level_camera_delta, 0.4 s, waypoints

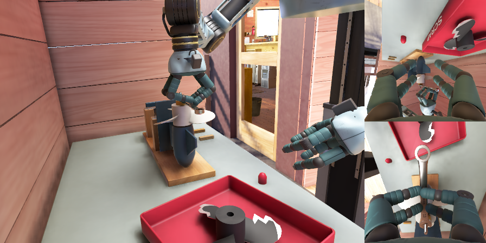R 7 141 588, 0 100 1, -97 0 -25, 0, tips 19 -12 110, 19 0 103, -19 8 109, -19 -12 110. L 214 210 449, -65 57 50, -61 0 -79, 34, tips 19 25 131, 19 -25 131, -19 -25 131, -19 25 131. Base. Camera 355, -2 29 96, 100 7 0

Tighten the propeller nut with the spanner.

R488500499500506500500t500510492i500498498m500490491r500515489 L498500500500500500499t500499500i500500500m500500500r500500500 B500500500
